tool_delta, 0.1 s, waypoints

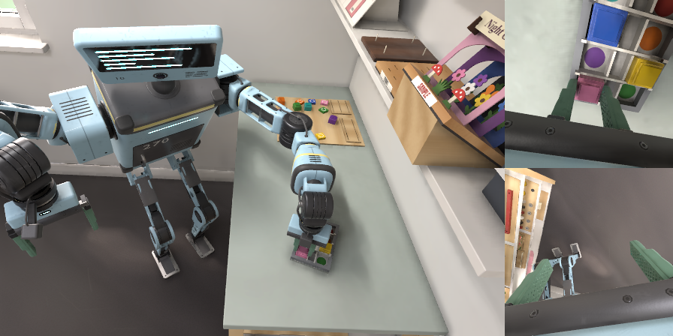R -368 585 374, 0 100 0, -83 0 -56, 110. L 195 819 503, 0 100 0, 93 0 -36, 33. Base. Camera 856, 4 70 72, 100 -5 0

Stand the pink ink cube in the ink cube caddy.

R499499501 L500500501501500500514 B500500500
